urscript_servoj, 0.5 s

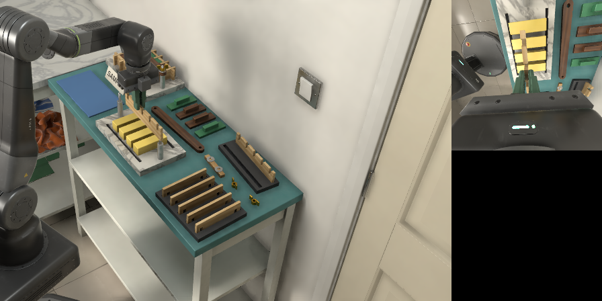R joints -6 25 81 0 74 -67, 533 -20 170, 0 0 -100, 95 -30 0, 7. Torso joints 399. Base. Camera -471 -981 1234, 63 40 -66, 59 -80 7
servoj([-0.0987, 0.4343, 1.4135, -0.0050, 1.2946, -1.1626])
rq_move(239)
set_torso([0.399])
set_base([0.000, 0.000, 0.0000])

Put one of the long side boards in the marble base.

servoj([-0.2324, 0.4377, 1.5745, -0.0019, 1.1307, -1.0488])
rq_move(255)
set_base([0.000, 0.000, -0.0001])
